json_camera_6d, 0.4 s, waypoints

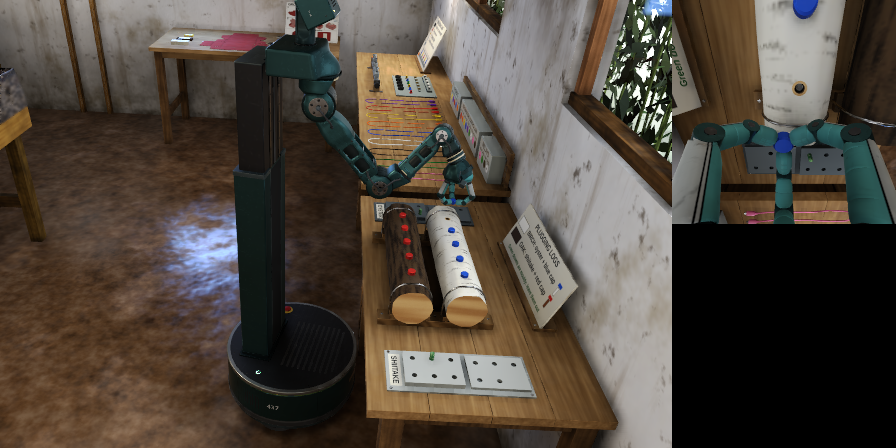R 393 -69 1899, -4 85 52, -85 -30 43, 17, tips 0 -17 135, 14 8 135, -15 9 135. Base. Camera 1063, 5 -86 -51
{"arm": {"position": [0.393, -0.069, 1.899], "rotation": [-0.520, 0.423, -0.742, -0.853, -0.303, 0.425], "gripper": 0.017, "thumb": [0.000, -0.017, 0.135], "index": [0.014, 0.008, 0.135], "middle": [-0.015, 0.009, 0.135]}, "base": [0.000, 0.000, 0.000]}

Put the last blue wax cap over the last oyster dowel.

{"arm": {"position": [0.372, -0.035, 1.862], "rotation": [-0.607, 0.387, -0.694, -0.794, -0.342, 0.503], "gripper": 0.002, "thumb": [0.000, -0.012, 0.132], "index": [0.006, 0.003, 0.130], "middle": [-0.005, 0.003, 0.130]}, "base": [0.000, 0.000, -0.001]}
